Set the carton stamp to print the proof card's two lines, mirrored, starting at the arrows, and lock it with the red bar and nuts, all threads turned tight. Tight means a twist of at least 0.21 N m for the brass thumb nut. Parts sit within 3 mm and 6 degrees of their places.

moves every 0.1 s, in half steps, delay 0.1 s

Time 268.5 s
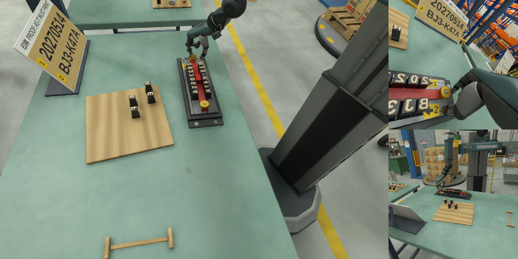C553 R504626438500600500414500551020t515522624i515570625m506543574e546487418

R452500469500490500500i500502500
R472498465501490502500
R493498465501494502500t508509500
R522500478t505509499
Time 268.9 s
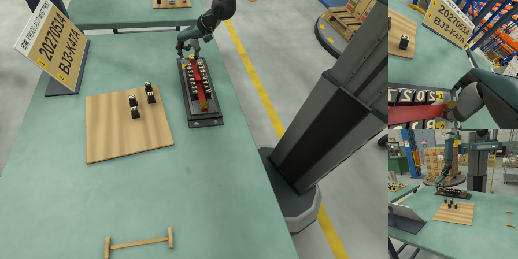C553 R497627432500600500411500545024t514518625i515571625m506543574e543489413

R547500495500504500500t501503500
R556498515500508500500t499500500
R550500530500512500500
R531502538500510500500
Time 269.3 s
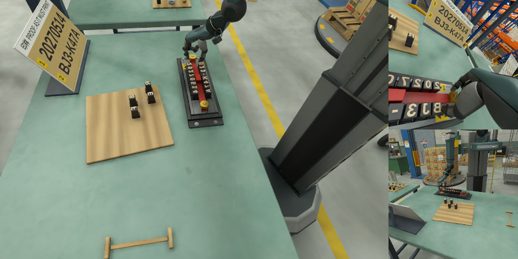C553 R505626431499600500412499547023t516523624i517579626m506543574e544487414

R513502540499508498500i498488499
R484500528i499487499
R454500507500496500500i500495500
R444502485500490500500i499500500
